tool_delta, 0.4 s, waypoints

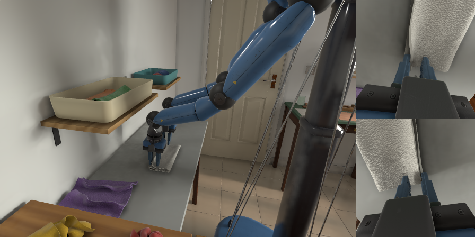R -58 540 1057, -7 100 -4, -97 -6 23, 25. L -101 540 843, -3 100 6, 97 5 -22, 24. Base. Camera 577, 1 35 94, 100 -2 0

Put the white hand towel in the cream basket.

R500513500494500500500 L500485501507500500505 B500500500
